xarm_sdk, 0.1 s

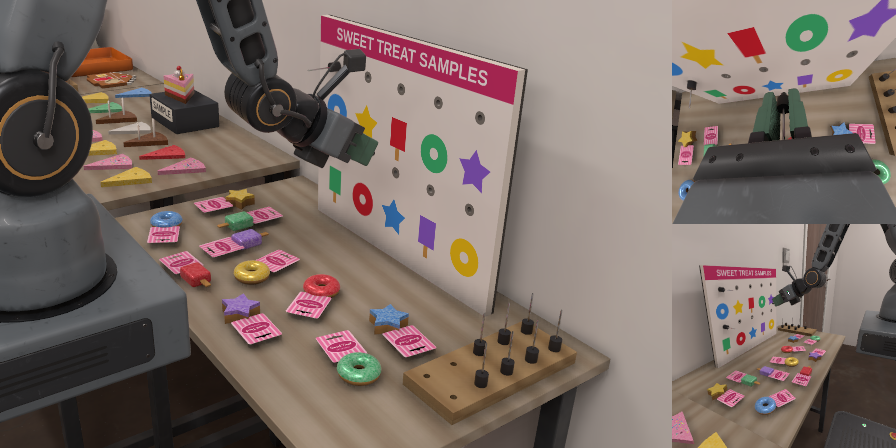R 526 75 225, 86 2 -51, 2 -100 -1, 15. Camera -63 -700 571, 52 73 -43, 82 -57 3
arm.set_servo_cartesian([526.3, 74.9, 225.0, -179.3, -59.1, 0.3])
arm.set_gripper_position(132)

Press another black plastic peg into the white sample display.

arm.set_servo_cartesian([536.0, 120.5, 245.4, -177.9, -69.1, 0.5])
arm.set_gripper_position(0)
